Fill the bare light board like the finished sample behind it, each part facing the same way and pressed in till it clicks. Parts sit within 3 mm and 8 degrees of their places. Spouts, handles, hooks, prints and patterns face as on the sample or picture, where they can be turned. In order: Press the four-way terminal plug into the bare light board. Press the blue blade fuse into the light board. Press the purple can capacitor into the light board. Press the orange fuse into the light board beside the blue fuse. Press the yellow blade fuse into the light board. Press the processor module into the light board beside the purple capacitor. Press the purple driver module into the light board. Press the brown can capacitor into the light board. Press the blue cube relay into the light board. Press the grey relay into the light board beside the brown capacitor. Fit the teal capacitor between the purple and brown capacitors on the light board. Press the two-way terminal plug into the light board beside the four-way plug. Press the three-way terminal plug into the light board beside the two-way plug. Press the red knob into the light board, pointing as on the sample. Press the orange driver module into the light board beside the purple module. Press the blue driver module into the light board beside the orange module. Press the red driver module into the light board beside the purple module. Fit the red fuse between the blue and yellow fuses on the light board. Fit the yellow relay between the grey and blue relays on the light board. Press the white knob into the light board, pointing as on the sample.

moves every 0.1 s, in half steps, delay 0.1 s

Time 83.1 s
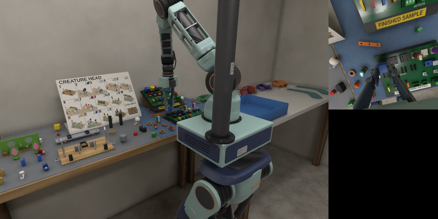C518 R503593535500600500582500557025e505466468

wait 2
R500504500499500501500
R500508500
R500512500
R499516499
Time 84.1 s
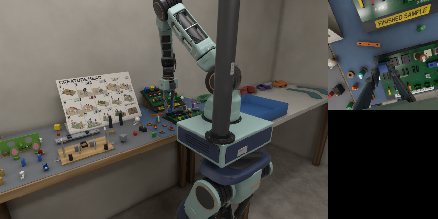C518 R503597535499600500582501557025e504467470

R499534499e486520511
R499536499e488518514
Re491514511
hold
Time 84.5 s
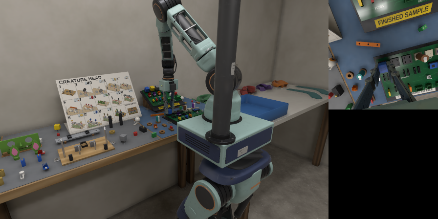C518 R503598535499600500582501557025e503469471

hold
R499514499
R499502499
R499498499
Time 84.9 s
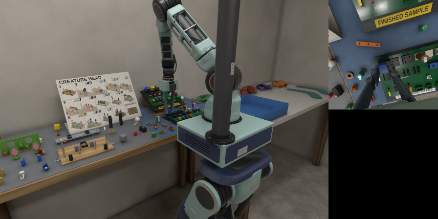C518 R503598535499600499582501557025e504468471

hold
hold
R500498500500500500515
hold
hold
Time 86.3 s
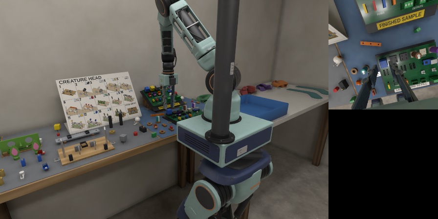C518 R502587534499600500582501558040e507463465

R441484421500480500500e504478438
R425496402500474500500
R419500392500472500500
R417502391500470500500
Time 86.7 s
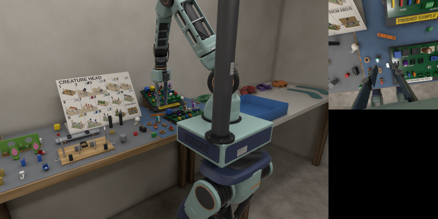C518 R490581518499600500572501569040e510457452

R416502387499470499500
R417500388499470499500
R417500391500470500500e497498450
R416500390499470501500e491502450
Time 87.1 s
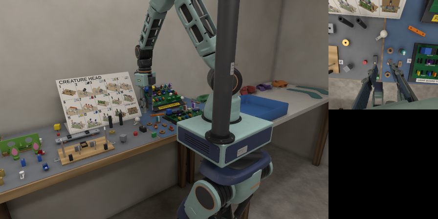C518 R473582494500600500555500583040e512454440

R416504390499472501500
R420508394500472500500
R437524414500476500500
R454550438497482500500
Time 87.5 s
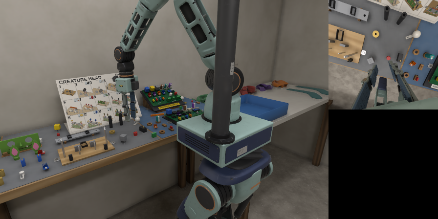C518 R455582471501600501536499593040e509456430

R475558468
R490546490499498501500
R499524499
R501508501
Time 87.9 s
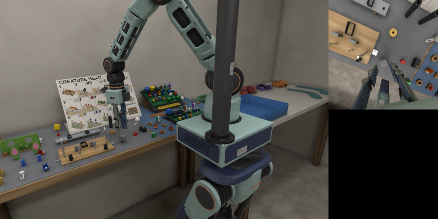C518 R448593462501600500528499596040e501461427

hold
hold
hold
hold
R501508501
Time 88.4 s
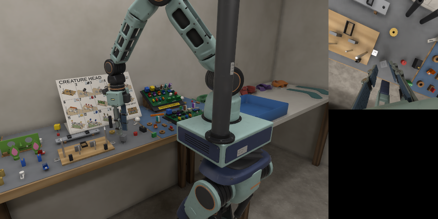C518 R449594462501600500528500596040e500461428

R500518503
R499532501
R500542500
R501534501e479518498
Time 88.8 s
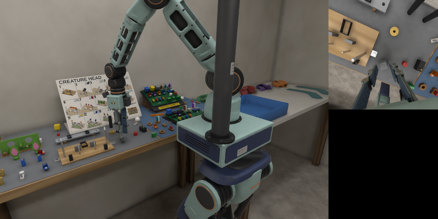C518 R448597462501600500528500596040e498463429

R500522500
R500510500
hold
hold
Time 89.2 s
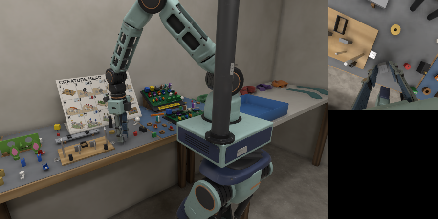C518 R449603462501600500528500596040e494466429

hold
R500500500500500500460
hold
hold
hold
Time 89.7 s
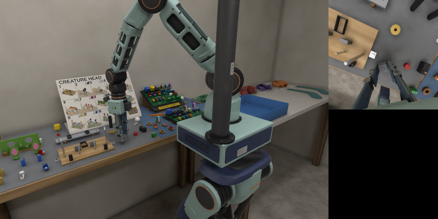C518 R449603462501600500528500596027e494466429

hold
hold
hold
hold
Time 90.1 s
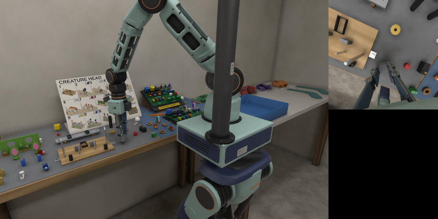C518 R449603462501600500528500596025e494466429

R500498500
R501484504
R504464513500498500500
R515434544500490500500
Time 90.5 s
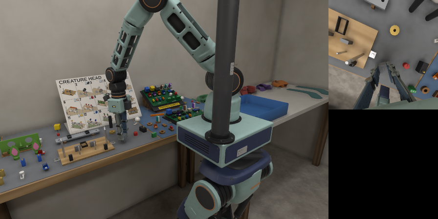C518 R449600463500600500528500596025e495465429

R527416577500480500500
R540434605500474500500
R551462623500472500500
R561486624500470497500e510498560
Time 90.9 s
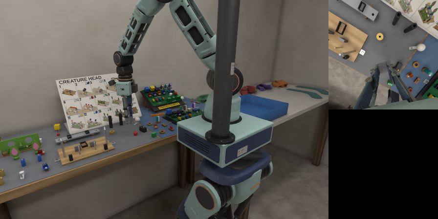C518 R454587478500600500515500599025e505458436

R567496621501468499500e506502558
R576500616501468499500e512502561
R583500612501468499500e517504561
R587500605503468500500e521504560
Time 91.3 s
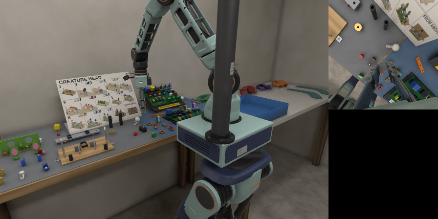C518 R471585507500600500489500599025e507458450

R593500599503470500500e526504558
R602500594501470499500e529504559
R607500588500468500500e533506557
R610500583500468500500
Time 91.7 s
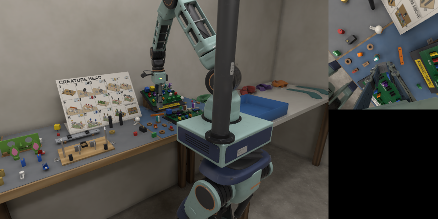C518 R492585529500600500466500594025e513459463

R610500574501468499500
R601504561501472499500
R587510547501478499500
R555526528501486499500
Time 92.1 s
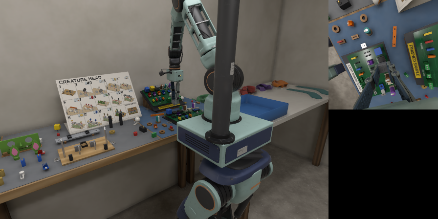C518 R514586544500600500447500585025e522460475

R522538512
R506536503501498499500
R500522500
R500510500
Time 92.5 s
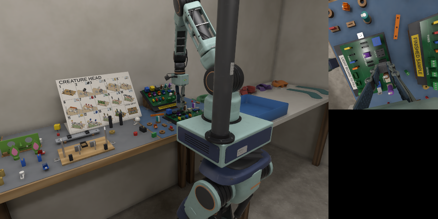C518 R519592547500600500443500582025e524463481

hold
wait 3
R500502500
R499506501499500501500
R500510503
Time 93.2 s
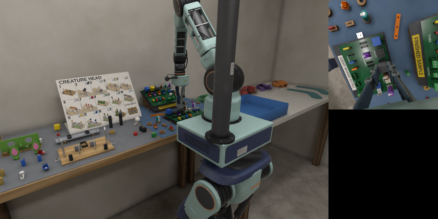C518 R520593547500600500443500582025e523464482

R501514501
R500518500e491508505
R500522500e490510507
R500526500e493510510
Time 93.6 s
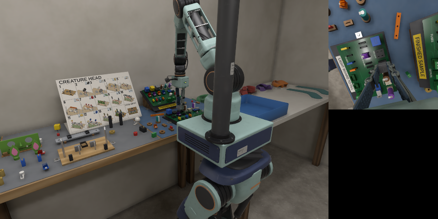C518 R520596547499600500443500582025e523465484

R500530500500500500500
R500536500
R500538500
R500534500
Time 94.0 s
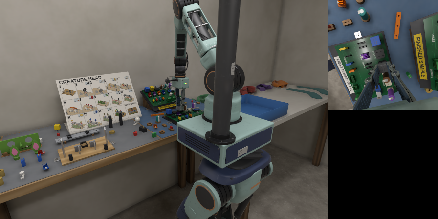C518 R520597547499600501443499582025e522466485

hold
hold
R500514500
R500500500
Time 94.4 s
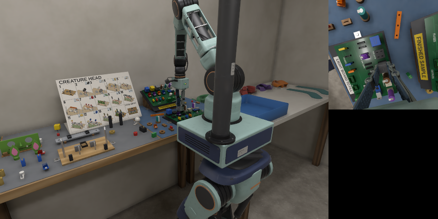C518 R519598547499600500443499582025e522466485

R500496500
hold
hold
R500496500500500500513
hold
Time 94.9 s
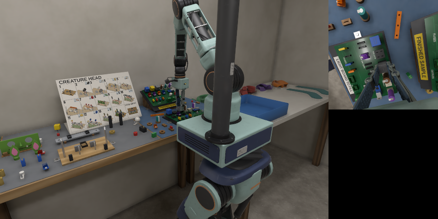C518 R519598547500600500443500582025e523466484

hold
hold
R500492500
R500474500
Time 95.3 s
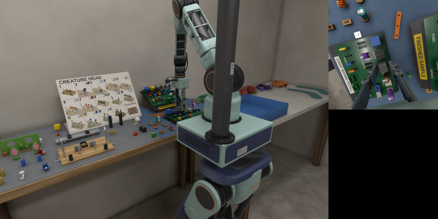C518 R519597547500600500443499582038e523466484

R497448497
R494420494500504500500
R478408480500516500500
R453412460500534500500e496464429
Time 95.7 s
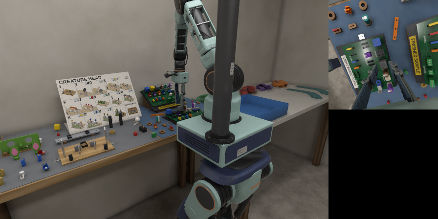C518 R519586547499600501444499583038e525461478

R426436441499548499500
R409474426499560499500
R404514420499566499500
R404546423499564501500
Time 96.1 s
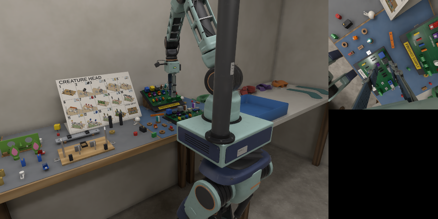C518 R505573535500600501474499597038e523454463

R418570435499554501500
R441580454499540501500e439530497
R469568474500522500500
R489548488500510500500
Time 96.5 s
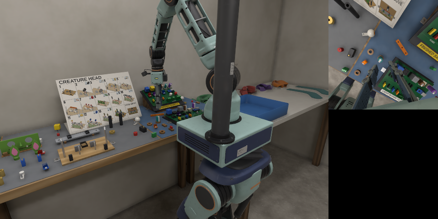C518 R488586521501600500514500599038e512458459

R497526497
R501510501
R501502501
hold
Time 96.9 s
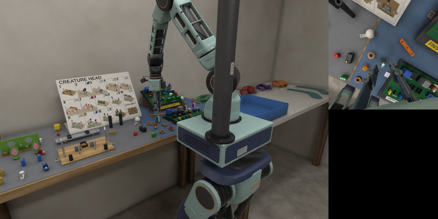C518 R486593519501600500518499598038e508461460

hold
hold
R501508499
R500518497
R499532499
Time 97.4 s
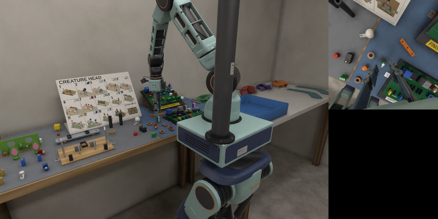C518 R486594519501600500518500598038e508461461

R500542500
R500536500
R500522500
R500510500
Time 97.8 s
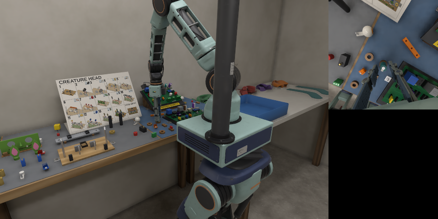C518 R486601519501600500518500598038e504464464

hold
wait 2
R500500500500500500462
hold
hold
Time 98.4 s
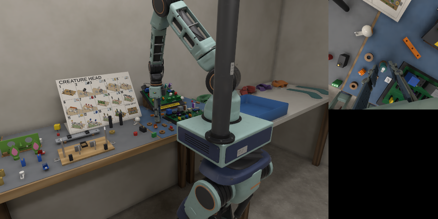C518 R486602519501600500518500598038e504465465

hold
hold
hold
hold
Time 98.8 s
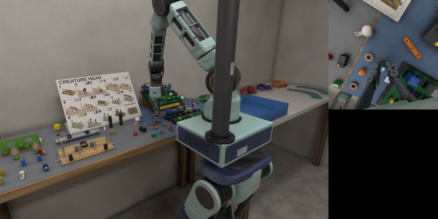C518 R486602519501600500518500598020e504465465

hold
R500490500
R500474503
R505448517
